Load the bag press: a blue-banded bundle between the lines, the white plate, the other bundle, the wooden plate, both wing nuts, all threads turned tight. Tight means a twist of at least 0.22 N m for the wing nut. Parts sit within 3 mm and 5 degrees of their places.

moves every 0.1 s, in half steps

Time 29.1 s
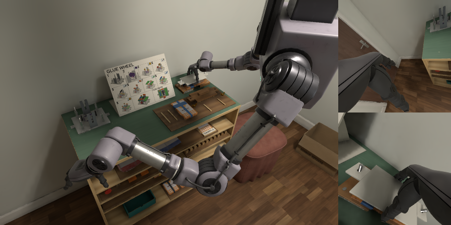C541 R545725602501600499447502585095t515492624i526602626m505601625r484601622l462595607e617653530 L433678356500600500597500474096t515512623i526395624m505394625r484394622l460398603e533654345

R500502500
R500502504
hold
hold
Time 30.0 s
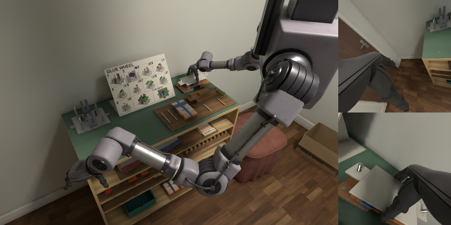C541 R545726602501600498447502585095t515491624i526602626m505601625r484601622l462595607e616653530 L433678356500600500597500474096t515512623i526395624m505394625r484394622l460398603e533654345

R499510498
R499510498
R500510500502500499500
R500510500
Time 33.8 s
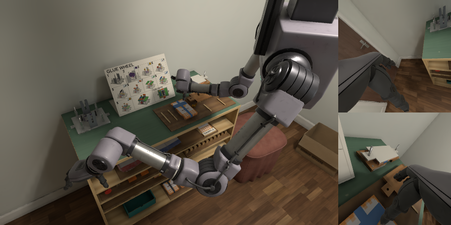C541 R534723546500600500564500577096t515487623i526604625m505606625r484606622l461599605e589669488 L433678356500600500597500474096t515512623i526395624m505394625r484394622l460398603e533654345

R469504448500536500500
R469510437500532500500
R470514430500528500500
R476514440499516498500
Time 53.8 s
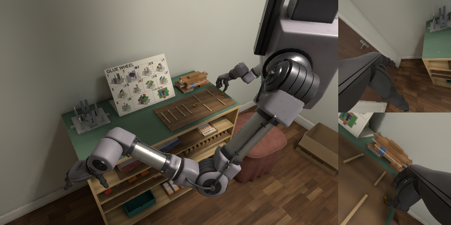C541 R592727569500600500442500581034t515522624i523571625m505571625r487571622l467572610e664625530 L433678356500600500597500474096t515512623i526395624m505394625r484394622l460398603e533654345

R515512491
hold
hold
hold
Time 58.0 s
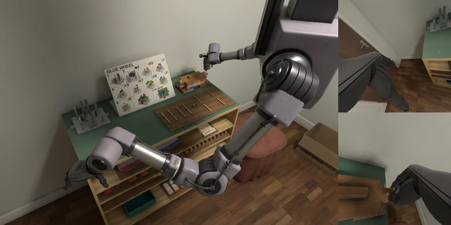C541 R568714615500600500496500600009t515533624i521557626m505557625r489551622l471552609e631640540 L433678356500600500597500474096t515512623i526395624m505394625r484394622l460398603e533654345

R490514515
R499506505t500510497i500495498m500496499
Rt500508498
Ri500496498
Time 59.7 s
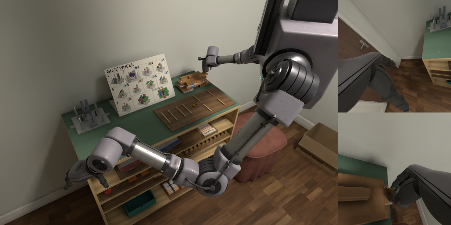C541 R567720617500600500496500600009t515532625i521556625m505557626r489551622l471552609e624646537 L433678356500600500597500474096t515512623i526395624m505394625r484394622l460398603e533654345

R500500500t499510497
Rt499511497
R500500500
Rm500496498
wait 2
Rt500509498m500497499
R500498500t500503499i500499500m500499500r500499500
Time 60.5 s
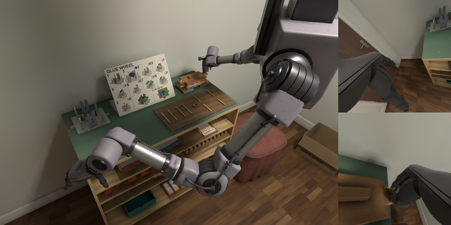C541 R567719617500600500496500600009t514532625i521556625m505557626r489551622l471552609e624646537 L433678356500600500597500474096t515512623i526395624m505394625r484394622l460398603e533654345

Rt500499500i500501500m500501500r500501500
R500496500l500501500
R500478500t500499500i500501500m500501500r500501500l500502500
R498460497t500499500m500501500r500501500
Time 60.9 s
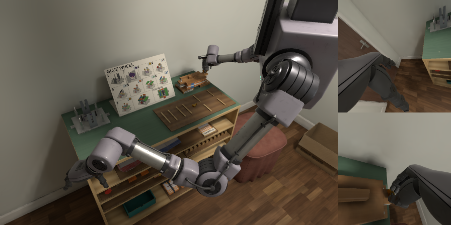C541 R567716617500600500496500600012t514531625i521558625m505559626r489552622l471554609e626644538 L433678356500600500597500474096t515512623i526395624m505394625r484394622l460398603e533654345

R493466476500494500500t500498500i500503500m500503500r500504500l499504500
R485482451500488500500t500495500i501507500m500507500r499507499l498511500
R477502425500484500500t500493499i501510500m500510499r499511500l497515500
R471512412500480500500i501509500m500509499r499515500
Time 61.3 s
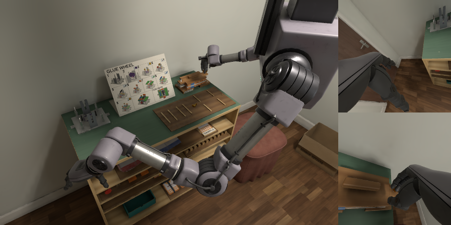C541 R564713607500600500488500599023t514527624i522564625m505565626r488559621l468563609e633641538 L433678356500600500597500474096t515512623i526395624m505394625r484394622l460398603e533654345

R472516405500478500500t501497500l498508500
R473518407498478501500i500503500m500502500
R471518408498478501500
R470516406499478498500
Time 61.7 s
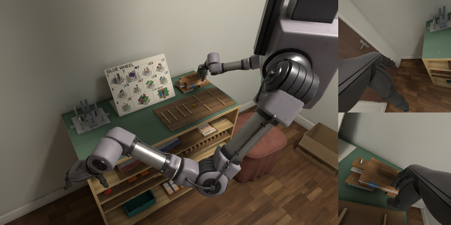C541 R557716586500600501472499596032t515523624i523570625m505571625r487570622l467571609e638648529 L433678356500600500597500474096t515512623i526395624m505394625r484394622l460398603e533654345

R470516406499478498500
R469518405498478501500
R470518406498480501500
R471518403500480500500
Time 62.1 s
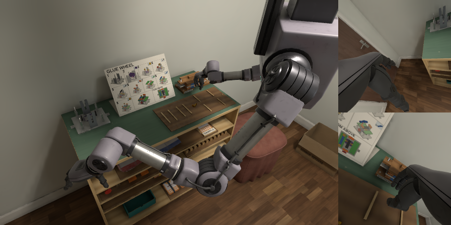C541 R550720563500600501455500589032t515523624i523570625m505571625r487570622l467571609e638657514 L433678356500600500597500474096t515512623i526395624m505394625r484394622l460398603e533654345

R469518405500480500500
R471522408498482501500
R473526416498486501500
R477528425500492500500
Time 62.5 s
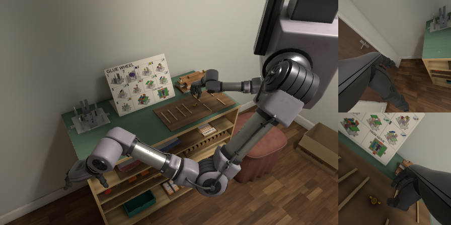C541 R544725544500600501445500583032t515523624i523570625m505570625r487570622l467571609e634666495 L433678356500600500597500474096t515512623i526395624m505394625r484394622l460398603e533654345

R482526443
R488520461
R493510481
hold
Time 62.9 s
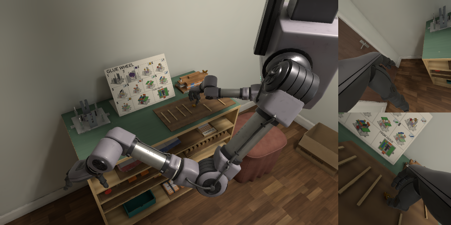C541 R542729536500600501444499583032t515523624i523570625m505570625r487570622l467571609e630668484 L433678356500600500597500474096t515512623i526395624m505394625r484394622l460398603e533654345

hold
hold
hold
R504518500498502501500
R506534499
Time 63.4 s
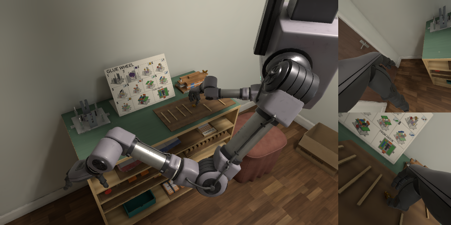C541 R542731536500600500445500583032t515523624i523570625m505570625r487570622l467571609e630668484 L433678356500600500597500474096t515512623i526395624m505394625r484394622l460398603e533654345

R504540500500502500500
R500532500500502500500
R500520500
hold
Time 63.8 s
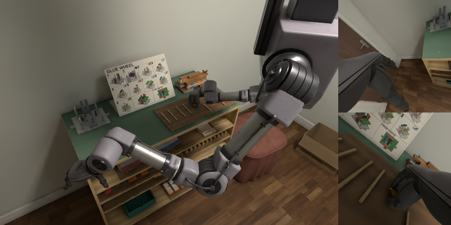C541 R542737536500600500446500584032t515523624i523570625m505570625r487570622l467571609e629669484 L433678356500600500597500474096t515512623i526395624m505394625r484394622l460398603e533654345

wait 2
R500502500t500505500i500497500m500497500r500496500l501497500
R500504500t500506500i500496500m500496500r500495500l501495500
Ri500496500m500495500r500495500
Rt500507499i500496500m500495500r500495500l501496500
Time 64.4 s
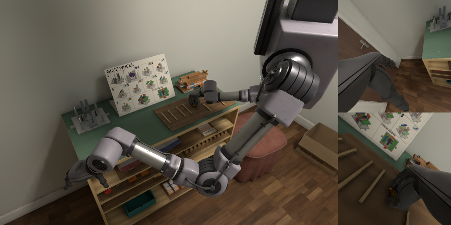C541 R542737536500600500446500584028t515524625i522567625m505567625r487567622l468568609e629669484 L433678356500600500597500474096t515512623i526395624m505394625r484394622l460398603e533654345

Rt500507499i500496500m500496500r500495500l501496500
Rt500507499i500496500m500495500r500495500l501496500
Rt500507499i500496500m500495500r500494500l501496500
Rt500508499i500496500m500495500r500495500l501496500
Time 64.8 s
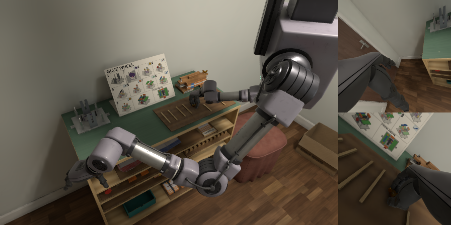C541 R542737536500600499446501584022t515525625i522562625m505561625r488560622l469562609e629669484 L433678356500600500597500474096t515512623i526395624m505394625r484394622l460398603e533654345

Ri500495500m500495500r500494500l501496500
R501502502t500508499i500495500m500495500r501494500l501496500
R501492502t500509499i500499500m500500499r500494500l501496500
R502478499t500506500i500501500m500501500l501496500
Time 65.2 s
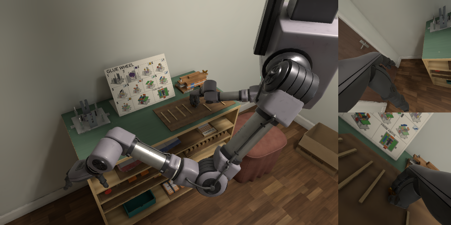C541 R542736536500600500446500584012t515531624i521558626m505557626r489552622l470557609e629669484 L433678356500600500597500474096t515512623i526395624m505394625r484394622l460398603e533654345

R502464499t501503499i500497499m500498499l501495500
R499458503t501506498i499493498m500495499
R492464518500508500500t501509497i499491497m500493498
R486474536500516500500t501511497m500495499
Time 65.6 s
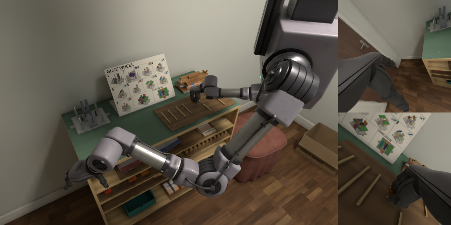C541 R542729538500600500448500585010t515532624i521557625m505556625r489551622l471553609e630668486 L433678356500600500597500474096t515512623i526395624m505394625r484394622l460398603e533654345

R477472555500524500500t501512497l500499500
R475466568500530500500
R471460576502534499500m500496498
R472460577502534499500
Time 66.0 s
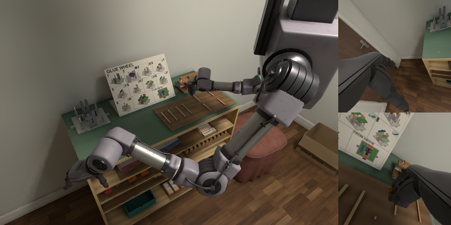C541 R537721552500600500467500594009t515533624i521557625m505556626r489551622l471552609e621668496 L433678356500600500597500474096t515512623i526395624m505394625r484394622l460398603e533654345

R470462578500534500500
R470462583500534500500
R466470583502526499500
R462480585502520499500
